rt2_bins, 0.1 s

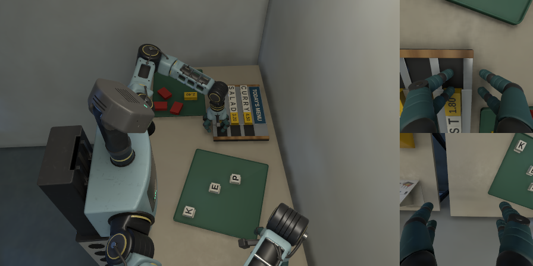R 427 -262 302, 0 0 -100, 0 100 0, 112, tips 19 -66 131, 19 66 131, -19 66 131, -19 -66 131. L 371 386 37, 0 0 -100, -100 6 0, 44, tips 19 30 131, 19 -30 131, -19 -30 131, -19 30 131. Base. Camera 225 -491 1162, 5 60 -80, 100 -8 0

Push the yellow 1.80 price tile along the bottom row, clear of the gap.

0 128 128 128 128 128 128 0 128 128 128 128 128 128 128 128 128 128 128 128 128 128 132 128 128 128 152 128 130 128 128 126 128 128 126 128 128 130 128 128 128 128
